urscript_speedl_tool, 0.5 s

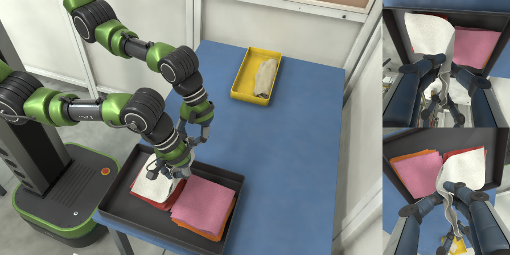R -47 684 438, -3 99 14, -85 -10 52, 0, tips 0 -8 146, 12 4 148, -12 4 148. L -5 683 536, -18 97 -15, 91 10 -40, 0, tips 0 5 146, 12 -9 148, -12 -7 148. Base. Camera 892, 0 75 66, 100 0 0

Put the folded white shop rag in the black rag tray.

speedl(in_tool([-0.001, -0.030, 0.028, 0.07, 0.01, 0.01]), a=5) # right
rq_move(255) # right
set_thumb([0.000, 0.000, 0.000]) # right
set_index([0.000, 0.000, 0.000]) # right
set_middle([0.000, 0.000, 0.000]) # right
speedl(in_tool([0.007, 0.030, 0.028, -0.08, 0.00, 0.01]), a=5) # left
rq_move(255) # left
set_thumb([0.000, 0.000, 0.000]) # left
set_index([0.000, 0.000, 0.000]) # left
set_middle([0.000, 0.000, 0.000]) # left
set_base([0.000, 0.000, 0.000])
